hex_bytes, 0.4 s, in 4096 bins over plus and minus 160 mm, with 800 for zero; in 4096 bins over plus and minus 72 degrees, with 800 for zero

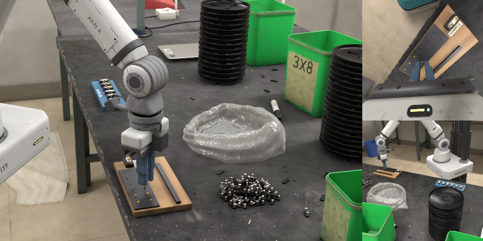R -56 577 972, 0 100 0, 48 0 88, 12. Camera 1385, 1 42 91, 100 -3 0

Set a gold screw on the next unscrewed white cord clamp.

80C7F687E8067F2800E45
